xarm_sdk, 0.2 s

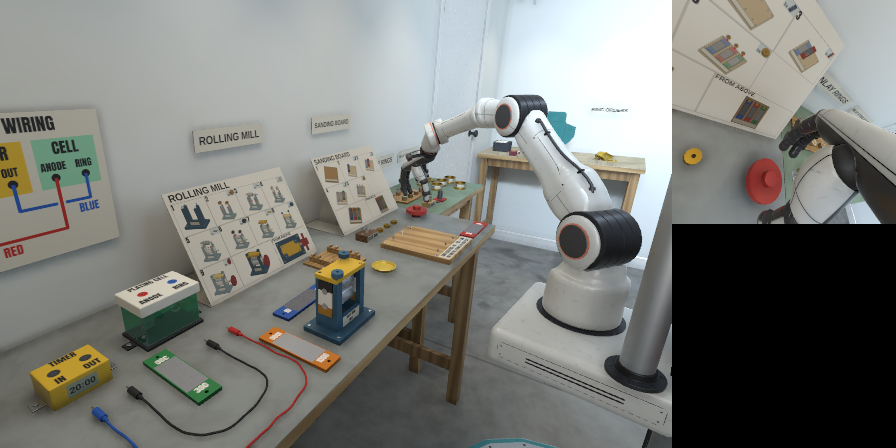R 751 -443 102, -8 -21 -97, 93 -37 0, 98, tips 21 7 176, 34 126 178, 9 126 178, -14 57 94, -30 55 85. Base. Camera -59 928 527, 63 -70 -33, -74 -67 0
arm.set_servo_cartesian([750.8, -443.4, 102.5, 179.9, 12.9, 68.0])
arm.set_gripper_position(609)
arm.move_thumb(21.0, 7.0, 176.4)
arm.move_index(34.0, 126.1, 177.9)
arm.move_middle(8.9, 125.8, 178.2)
arm.move_ring(-13.9, 56.9, 94.0)
arm.move_little(-30.0, 55.2, 84.9)
base.move(0.0, 0.0, 0.0)

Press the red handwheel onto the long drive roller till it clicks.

arm.set_servo_cartesian([757.9, -464.6, 87.0, 178.8, 12.9, 69.2])
arm.set_gripper_position(608)
arm.move_thumb(21.1, 7.0, 176.4)
arm.move_index(34.0, 126.3, 177.9)
arm.move_middle(8.9, 125.9, 178.2)
arm.move_ring(-13.9, 56.8, 93.9)
arm.move_little(-30.5, 55.4, 84.8)
base.move(0.1, 0.0, 0.0)
